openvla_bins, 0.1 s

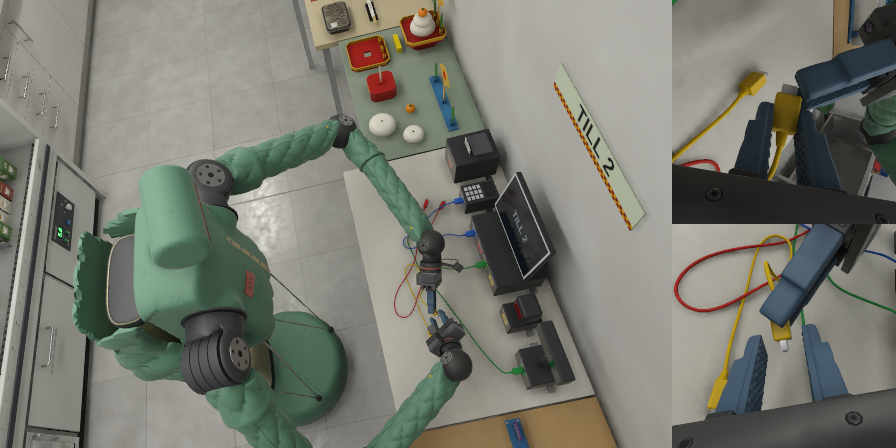R 319 293 1524, -6 -46 89, 61 -72 -33, 29. L 305 268 1543, 4 99 10, -38 11 -92, 18. Base. Camera 2468, -15 -45 -88

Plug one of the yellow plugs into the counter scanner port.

127 133 117 134 125 139 66 133 130 128 133 129 121 0 128 128 128
